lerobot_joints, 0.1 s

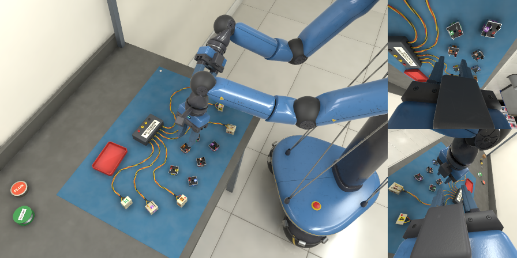R joints -1 27 96 53 -81 -98, 662 -30 173, 45 79 -41, 70 -3 71, 43. L joints -16 48 60 -15 -97 -128, 718 97 66, 24 20 -95, -64 77 0, 39. Torso joints 619. Camera 760 696 1011, -6 -55 -83, -100 10 1
{"right_j1.pos": -1.1, "right_j2.pos": 26.6, "right_j3.pos": 96.4, "right_j4.pos": 52.5, "right_j5.pos": -80.6, "right_j6.pos": -98.1, "right_grip.pos": 46, "left_j1.pos": -15.5, "left_j2.pos": 47.9, "left_j3.pos": 60.1, "left_j4.pos": -14.9, "left_j5.pos": -97.4, "left_j6.pos": -127.7, "left_grip.pos": 42, "t1.pos": 619.2}

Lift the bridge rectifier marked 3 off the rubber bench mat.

{"right_j1.pos": -1.1, "right_j2.pos": 26.6, "right_j3.pos": 96.4, "right_j4.pos": 52.5, "right_j5.pos": -80.5, "right_j6.pos": -98.1, "right_grip.pos": 46, "left_j1.pos": -15.4, "left_j2.pos": 47.6, "left_j3.pos": 59.8, "left_j4.pos": -14.7, "left_j5.pos": -96.6, "left_j6.pos": -128.2, "left_grip.pos": 42, "t1.pos": 619.1}
